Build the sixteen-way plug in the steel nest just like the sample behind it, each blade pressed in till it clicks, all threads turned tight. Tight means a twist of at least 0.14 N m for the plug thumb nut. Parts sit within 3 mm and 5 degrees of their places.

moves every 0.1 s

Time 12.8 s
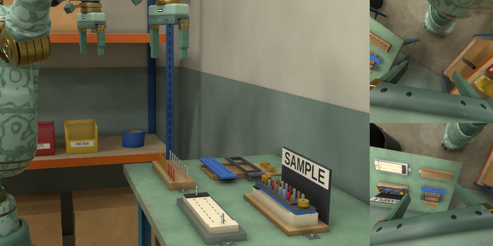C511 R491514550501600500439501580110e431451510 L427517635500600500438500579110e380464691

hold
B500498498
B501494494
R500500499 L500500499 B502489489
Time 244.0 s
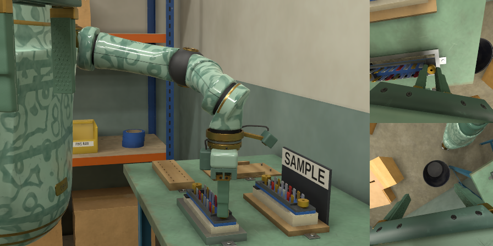C511 R468514355501600499515501599110e397451370 L519584463500600500491500400020e502520534

L501499499499559500500
L500500499499558499500
L500500499499558499500
L500500499499559500500
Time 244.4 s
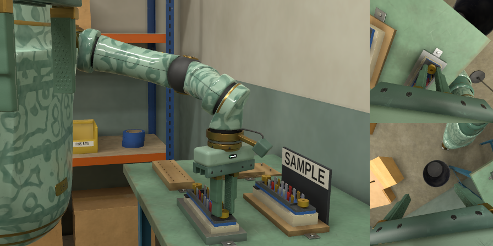C511 R468514355501600499515501599110e397451370 L519584464500600500411500453020e501524534

L500500499499559500500
L500499499499545500510
L500499499500522500500
L499500499500506500500
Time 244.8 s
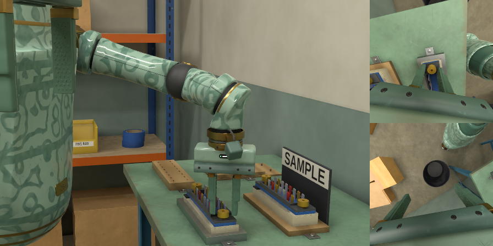C511 R468514355501600499515501599110e397451370 L519584463500600500401500515030e500528534

L499500500
L499496501500486500500
L500489500500462500500
L500489500500448500500
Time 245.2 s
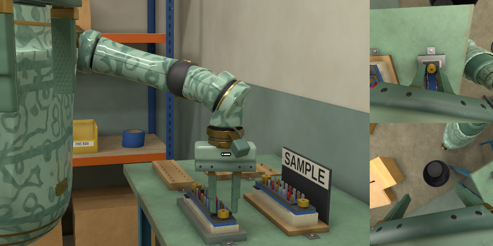C511 R468514355501600499515501599110e397451370 L519583463500600500400500500030e501525534

L499494500500446500500
L499498501500447500500e503485501
L499499500500448500500
L500499500500447500500
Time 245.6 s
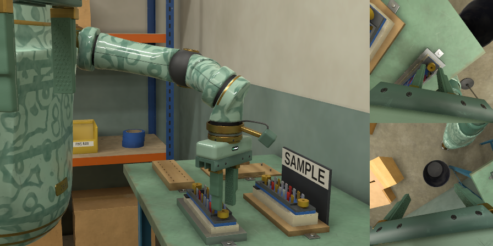C511 R468514354501600499515501599110e397451370 L519581463500600500431500428030e502519534

L500499500500447501500
L500499500500448501500
L499500500500448500500
L499500501500448500500
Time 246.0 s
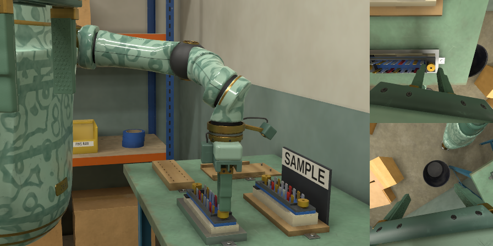C511 R468514355501600499515501599110e397451370 L519581463500600500504500400030e503514534

L499499501500448500500
L500499500501448500500e500485497
L500499500501448501500
L500499500500448501500
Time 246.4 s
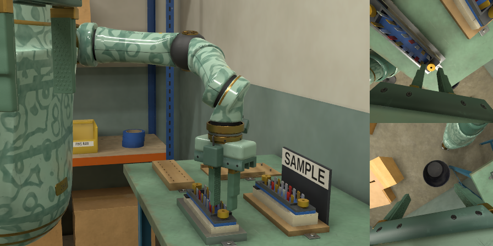C511 R468514354501600499515501599110e397451370 L519581463500600500580500441030e503509533

L499500500500448500500
L499503501500460500500
L500509501500481500500
L500510500
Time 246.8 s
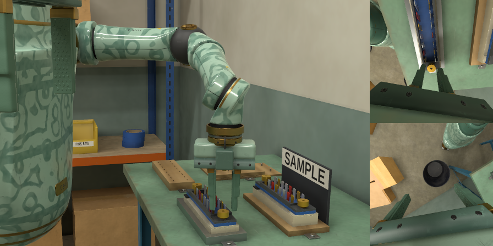C511 R468514354501600499515501599110e397451370 L519583463500600500600500493030e503506532

L500506500
hold
hold
hold
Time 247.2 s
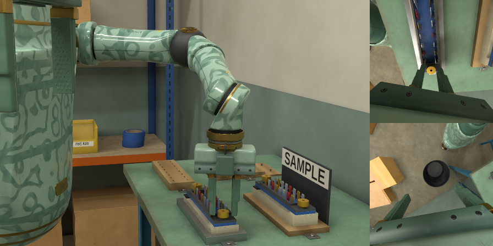C511 R468514355501600499515501599110e397451370 L519585463500600500600500493030e503507531

L499499500500500500470
hold
hold
hold
L500499500500512500500
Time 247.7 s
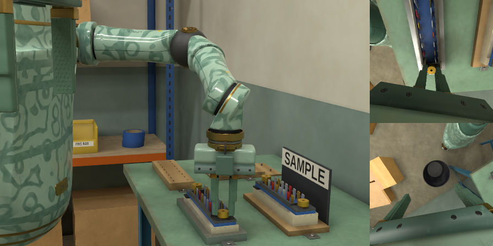C511 R468514354501600499515501599110e397451370 L519585463500600500600500493020e503507531

L500499500500534500500e500505501
L500499500500548500500
L500499500499552500500
L500499500499553500500
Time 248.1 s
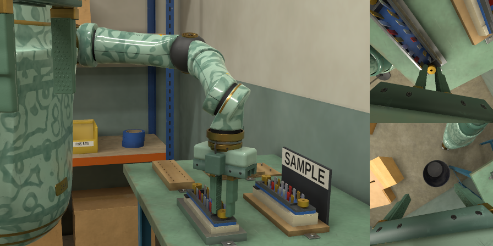C511 R468514355501600499515501599110e397451370 L519585463500600500582500443020e503511532

L500499500499553500500
L500500500499553499500e500509502
L500499500499553499500
L500499500499553499500
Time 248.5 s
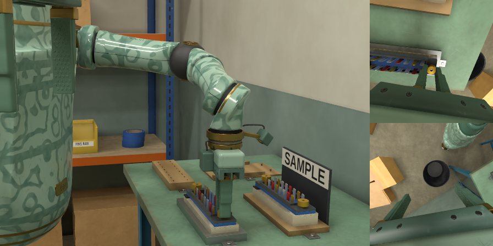C511 R468514355501600499515501599110e397451370 L519585463500600500506500400020e503516533

L500499500500553500500
L500499500500547500500
L500499500499534500500
L500499500499525500500
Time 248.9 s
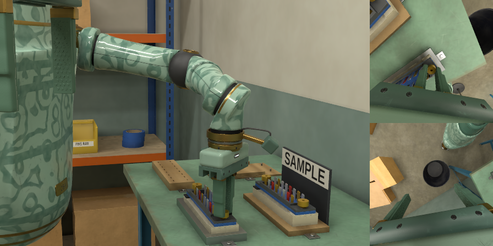C511 R468514354501600499515501599110e397451370 L519585463500600500442500419020e502521534

L500499500499523500500
L500500500499523499500
L500500500500523499500
L500499500500523500500
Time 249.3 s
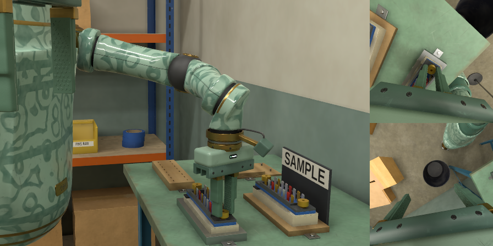C511 R468514355501600499515501599110e397451370 L519585463500600500418500443020e502523534

L500499500500523500500
L500499500500523500500
L500499500500523500500
L500499500499519500500
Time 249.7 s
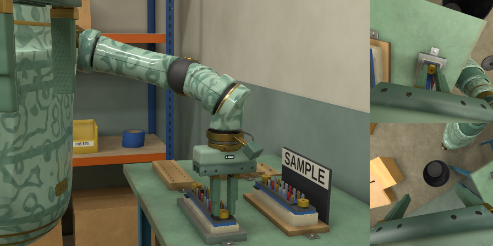C511 R468514355501600499515501599110e397451370 L519585463500600500404500471020e501525534

L500499500499513500500
L500499500500510500500
L500499500500508500500
L500499500500508500500
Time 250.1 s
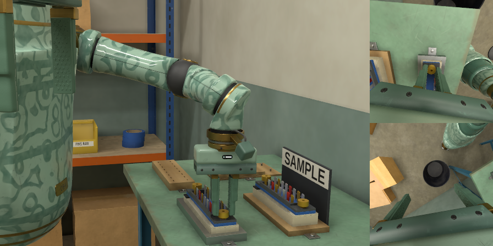C511 R468514354501600499515501599110e397451370 L519585463500600500400500491020e501526534

L500499500500508500500
L500499500500508500500e501497500
L500500500500498500500e500500500
hold
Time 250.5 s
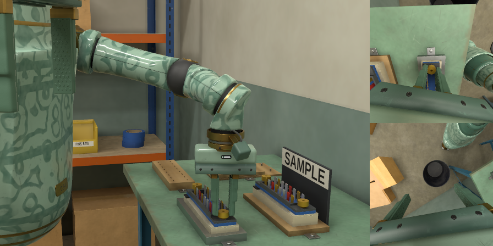C511 R468514355501600499515501599110e397451370 L519585463500600500400500499020e501526534

hold
hold
hold
L500500500500507500500
L500500500500512499500
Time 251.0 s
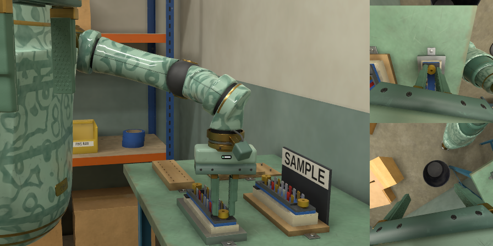C511 R468514355501600499515501599110e397451370 L519585463499600500400499499020e501526534

L500500501500509499500
hold
L500500501500502500500
hold
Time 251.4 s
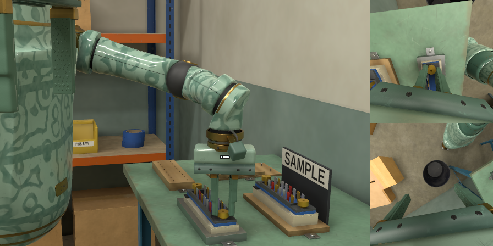C511 R468514354501600499515501599110e397451370 L519585463500600500400500506020e501527534

hold
L500500501500501500510
hold
hold
hold
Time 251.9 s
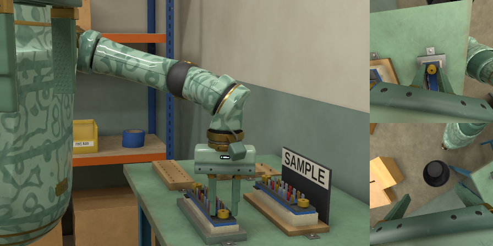C511 R468514355501600499515501599110e397451370 L519585464500600500400500507030e501527534

L499498499
L499488500
L498477501
L490471503
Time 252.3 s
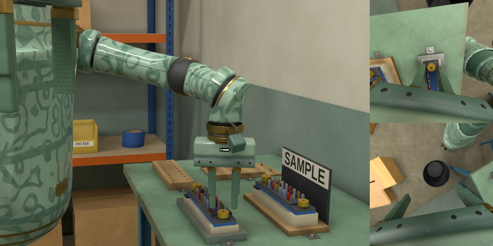C511 R468514354501600499515501599110e397451370 L519580464500600500400500507030e502524535

L480472505501500500530
L469478508
L459484511
L454487513
